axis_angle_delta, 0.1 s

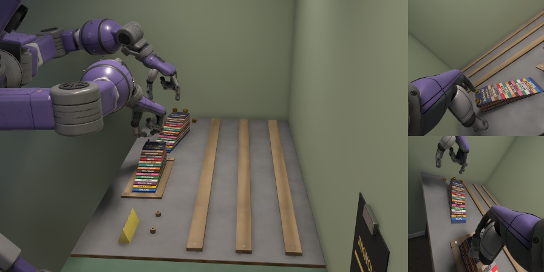R 456 166 78, -3 3 -100, 76 65 0, 4, tips 18 32 107, 18 59 108, 7 44 65, -10 42 58. L 458 424 123, 0 0 -100, -100 -1 0, 48, tips 15 -3 124, 15 -90 126, 6 -44 74, -10 -40 66. Base. Camera 706 -1086 558, -7 93 -35, 100 8 0

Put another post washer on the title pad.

right position: 0.1 0.0 -0.2; gripper: 0.0; thumb: 0.0 0.4 -0.2; index: 0.1 -0.5 -0.2; middle: 0.0 0.0 0.1; ring: 0.0 0.0 0.0
left position: 0.0 0.0 0.0; gripper: 4.8; thumb: 0.0 -0.1 0.0; index: 0.0 0.0 0.0; middle: 0.0 0.0 -0.1; ring: 0.0 0.0 0.0
